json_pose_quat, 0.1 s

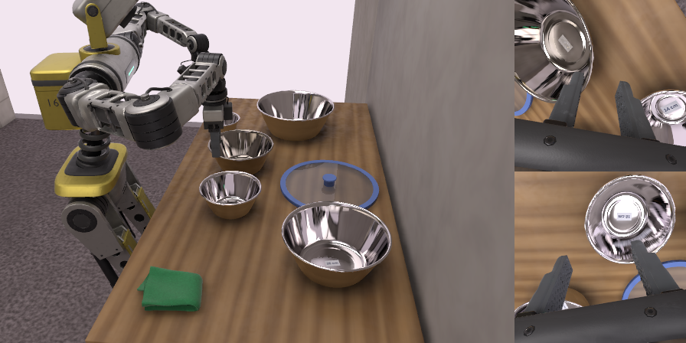R 340 -168 242, 1 0 -100, 1 100 0, 64. L 310 255 180, 18 -33 -93, -40 84 -38, 35. Base. Camera 392 -1164 767, 4 85 -52, 100 -6 0
{"right": {"position": [0.340, -0.168, 0.242], "rotation": [0.003, 0.004, 1.000, 0.002], "gripper": 0.064}, "left": {"position": [0.310, 0.255, 0.180], "rotation": [0.054, -0.219, 0.956, -0.186], "gripper": 0.035}, "base": [0.000, 0.000, 0.000]}

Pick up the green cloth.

{"right": {"position": [0.323, -0.213, 0.215], "rotation": [-0.002, 0.009, 1.000, -0.002]}, "left": {"position": [0.328, 0.240, 0.139], "rotation": [0.069, -0.268, 0.934, -0.228]}}
